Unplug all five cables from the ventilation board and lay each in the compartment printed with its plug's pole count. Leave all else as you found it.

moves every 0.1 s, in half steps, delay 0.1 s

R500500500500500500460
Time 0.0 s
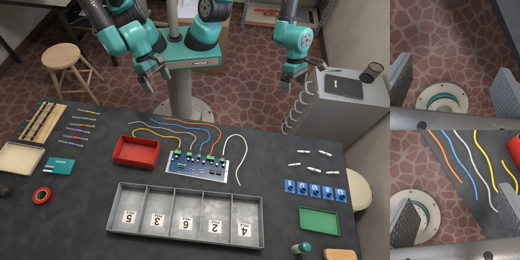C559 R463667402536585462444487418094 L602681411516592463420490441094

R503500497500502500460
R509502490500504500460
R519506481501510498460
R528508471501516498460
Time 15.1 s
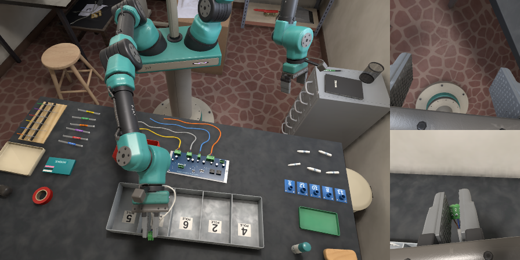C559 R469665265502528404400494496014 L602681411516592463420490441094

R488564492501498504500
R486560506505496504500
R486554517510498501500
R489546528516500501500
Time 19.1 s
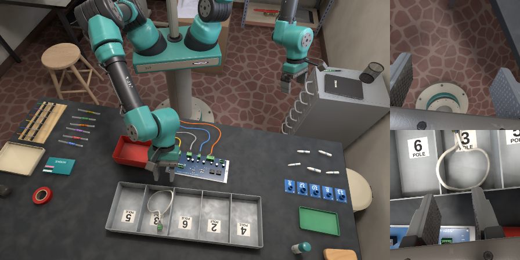C559 R473684316496582443400501508040 L602681411516592463420490441094

R522508595513512500500
R520514588513512500500
R520524576511510499500
R515530564508506501500
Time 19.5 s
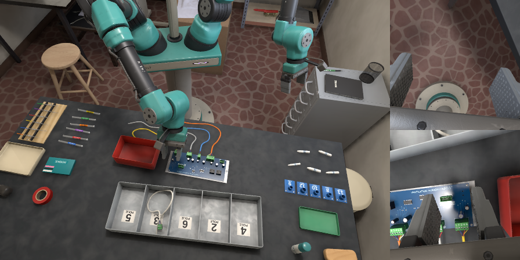C559 R478686336492587451401501517040 L602681411516592463420490441094

R512534546
R509532530503502499500
R506526521
R503516511
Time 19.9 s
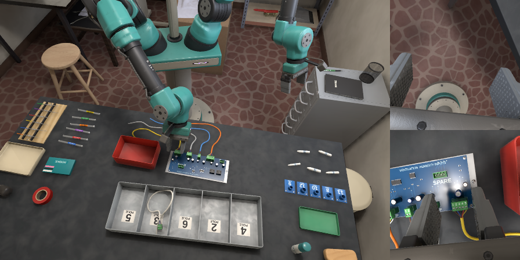C559 R480693345491588454402500519040 L602681411516592463420490441094

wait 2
R500500500
hold
R500502500
R500508500
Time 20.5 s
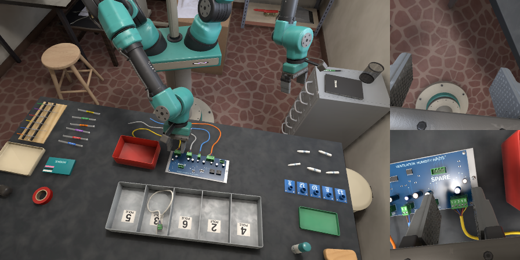C559 R480694346491588454402500519040 L602681411516592463420490441094

R500514500
R500524500499500502500
R500532500
R500534500
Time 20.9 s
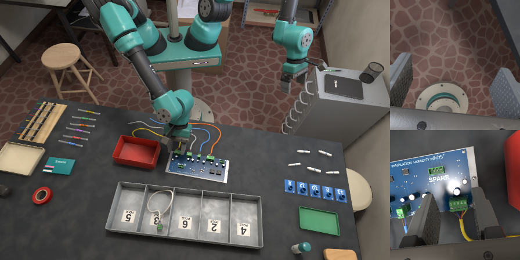C559 R480698346491588454402500519040 L602681411516592463420490441094

R498530499
R500520500
R500514500
hold
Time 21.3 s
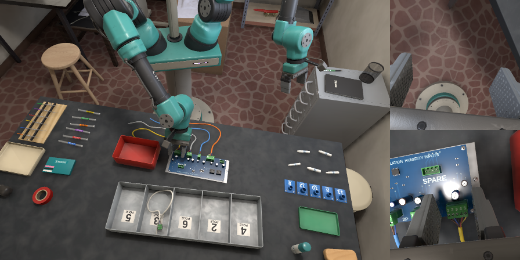C559 R480704346491588454402500519040 L602681411516592463420490441094

hold
R500500500500500500460
hold
hold
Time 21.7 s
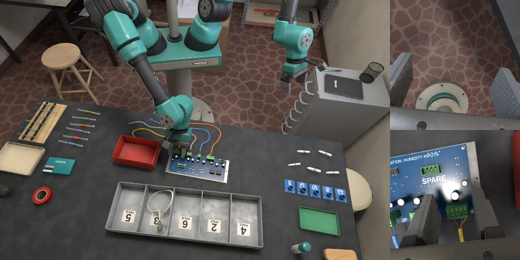C559 R480704346491588454402500519036 L602681411516592463420490441094

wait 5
R500498500
R500494500
R500488500
R501478498
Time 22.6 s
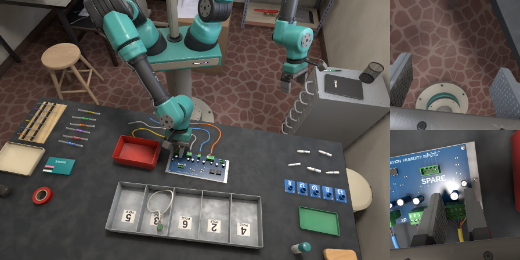C559 R480704346491588454402499519024 L602681411516592463420490441094

R501462496
R498444493494500500500
R495428488489500501500
R494426487489500503500
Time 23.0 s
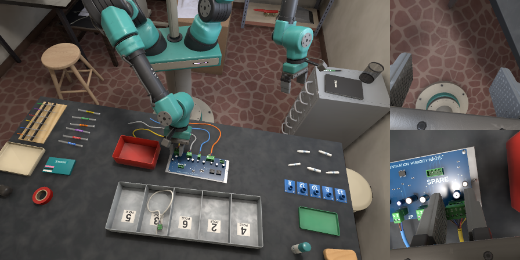C559 R480698345491588453402500519024 L602681411516592463420490441094

R492414480486500504500
R490406478486502504500
R489398475484502503500
R491398476482500503500
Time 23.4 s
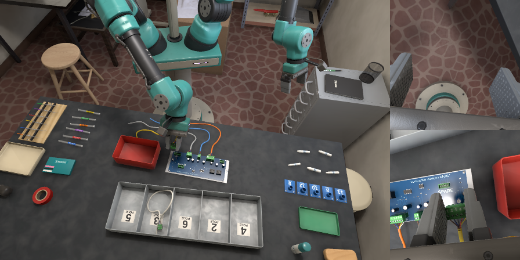C559 R478679341489582445402500520024 L602681411516592463420490441094

R489398475482500503500
R489398475482500505500
R485404468482500503500
R482412458484500503500
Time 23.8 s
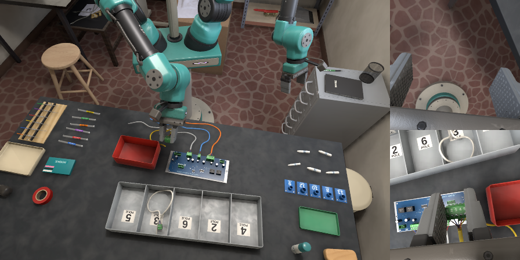C559 R476657336487574434402500520024 L602681411516592463420490441094

R475426446486500504500
R470438436487500502500
R463450425489500501500
R461458418489500503500
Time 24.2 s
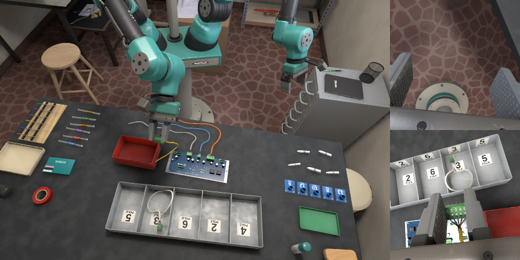C559 R471641325485567427402500520024 L602681411516592463420490441094

R459460413489500503500
R459460413489500501500
R459462413489500501500
R460464416489500503500
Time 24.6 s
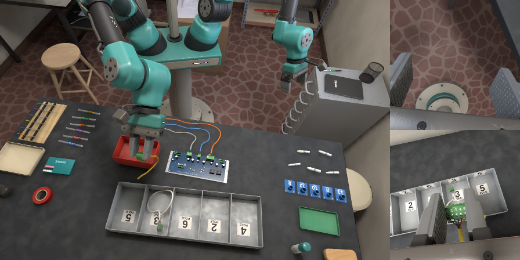C559 R462631307484561422402500520024 L602681411516592463420490441094

R464468428491500501500
R472474443493500502500
R482482458
R487490475496500501500
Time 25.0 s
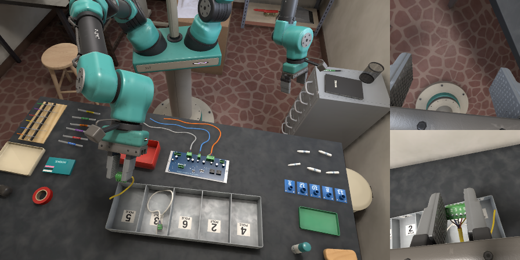C559 R454624291484556419402500520024 L602681411516592463420490441094

R494496487
hold
hold
hold
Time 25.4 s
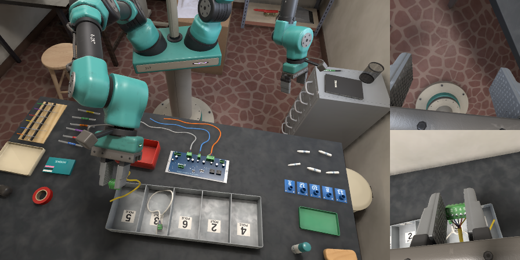C559 R452623287483555418402500520024 L602681411516592463420490441094

hold
hold
hold
hold
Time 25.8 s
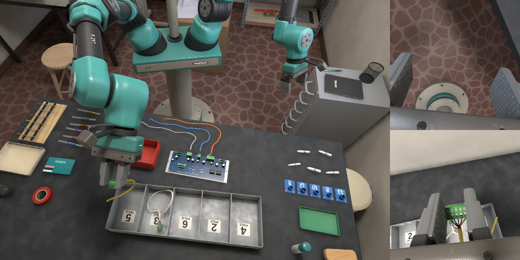C559 R453623287483554418402500520024 L602681411516592463420490441094

hold
hold
hold
hold
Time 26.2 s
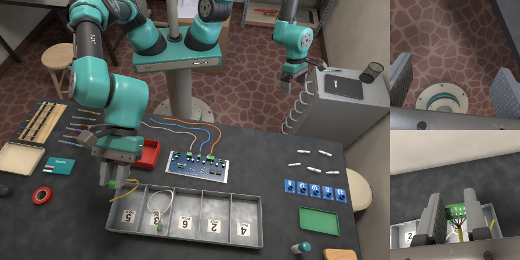C559 R453623287483555418402500520024 L602681411516592463420490441094

R494506487496504494500
R486514470490508491500
R481526456487510487500
R477534448487512483500
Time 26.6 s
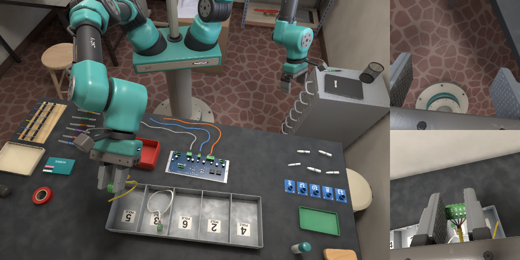C559 R451624284483553417403504523024 L602681411516592463420490441094

R478544451489512482500
R485548462492510480500
R490556480497508482500
R494562494501508484500
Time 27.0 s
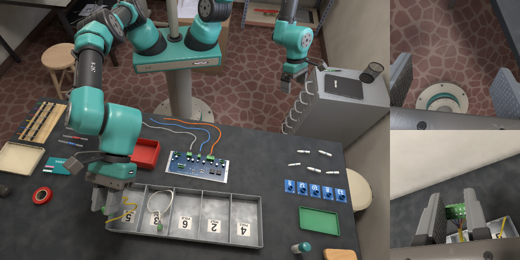C559 R447633274483548414406519530024 L602681411516592463420490441094

R496562507507506485500
R491568514511504487500
R484564516514502490500
R478562516516500490500
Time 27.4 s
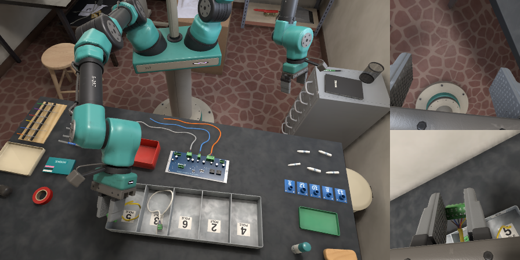C559 R445647275484553417411528535024 L602681411516592463420490441094

R469562513516500490500
R464562507513500492500
R462564500511498497500
R459564495508496501500
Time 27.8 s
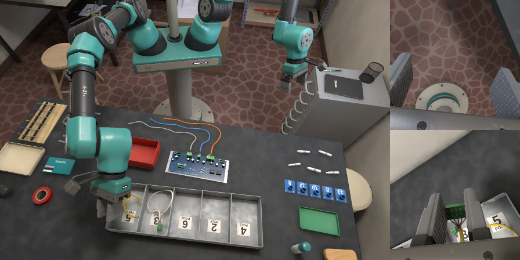C559 R439661278488563423413530539024 L602681411516592463420490441094

R465560491505496504500
R471558486501496504500
R481552488498494506500
R492546493499494508500
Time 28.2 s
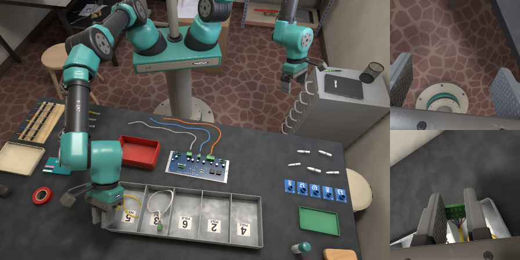C559 R432674276489566426411527537024 L602681411516592463420490441094

R505542497501494509500
R511540504504494508500
R517538514508494509500
R520536521510496509500
